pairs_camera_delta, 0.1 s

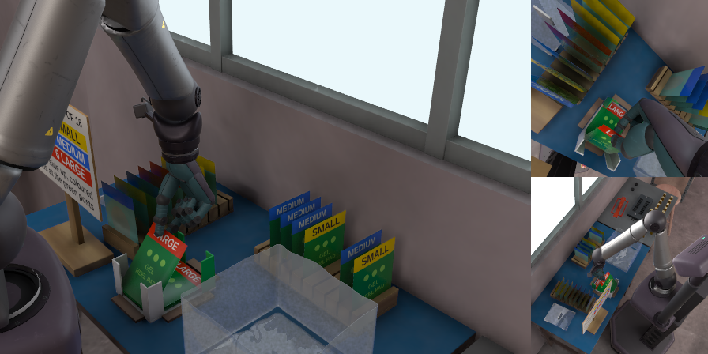R -169 91 1081, -43 90 -1, 60 30 74, 0, tips 16 37 124, 17 54 125, 7 45 65, -10 42 57, -22 41 52. Base. Camera 707, 1 -88 -48

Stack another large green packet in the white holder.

position x=+10 y=+15 z=+19 rotation rx=+2.9 ry=+1.0 rz=-6.5 grip=+7 thumb thumb_x=+0 thumb_y=-8 thumb_z=+0 index index_x=-1 index_y=+9 index_z=+0 middle middle_x=+0 middle_y=+0 middle_z=+1 ring ring_x=+0 ring_y=+0 ring_z=+2 little little_x=+0 little_y=-1 little_z=+1
